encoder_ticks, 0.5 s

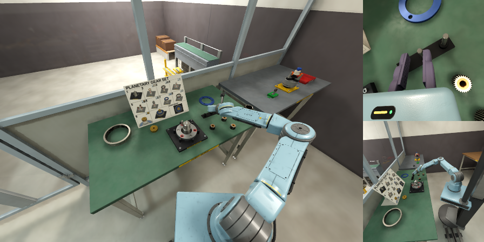R joints 51 80 80 102 59 -52 84, 737 -48 91, 82 10 -56, 13 -99 0, 25. Torso joints 544. Base. Head 2 46. Camera 21 187 673, 70 2 -72, 3 -100 0
2623,2957,2957,3207,2720,1457,3000,25,544,0,0,2048,2066,2570

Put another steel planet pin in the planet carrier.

2601,2977,2944,3173,2701,1470,2993,22,544,0,0,2048,2066,2570
